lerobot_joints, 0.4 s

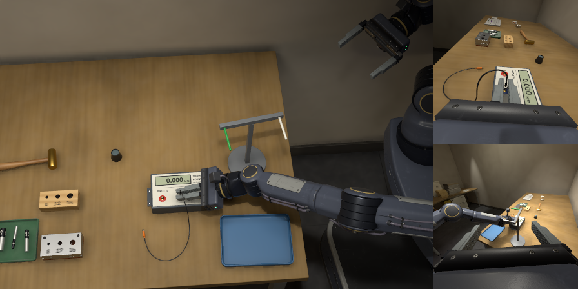R joints 30 -45 -20 139 56 61 74, 280 -270 1192, 89 40 -22, 41 -91 1, 110. L joints -19 91 16 43 49 -29 109, 776 -134 868, 89 -19 -42, -19 -98 4, 8. Torso joints 528. Camera 830 564 2423, -10 -47 -88, -98 20 1
{"right_j1.pos": 29.9, "right_j2.pos": -45.2, "right_j3.pos": -19.9, "right_j4.pos": 139.5, "right_j5.pos": 56.2, "right_j6.pos": 61.0, "right_j7.pos": 74.2, "right_grip.pos": 100, "left_j1.pos": -18.7, "left_j2.pos": 90.6, "left_j3.pos": 15.6, "left_j4.pos": 42.9, "left_j5.pos": 48.7, "left_j6.pos": -29.0, "left_j7.pos": 108.6, "left_grip.pos": 7, "t1.pos": 527.9}

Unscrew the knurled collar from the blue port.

{"right_j1.pos": 29.9, "right_j2.pos": -45.3, "right_j3.pos": -19.9, "right_j4.pos": 139.5, "right_j5.pos": 56.2, "right_j6.pos": 61.0, "right_j7.pos": 74.2, "right_grip.pos": 100, "left_j1.pos": -24.5, "left_j2.pos": 98.6, "left_j3.pos": 19.8, "left_j4.pos": 28.2, "left_j5.pos": 62.2, "left_j6.pos": -43.7, "left_j7.pos": 104.3, "left_grip.pos": 0, "t1.pos": 528.0}
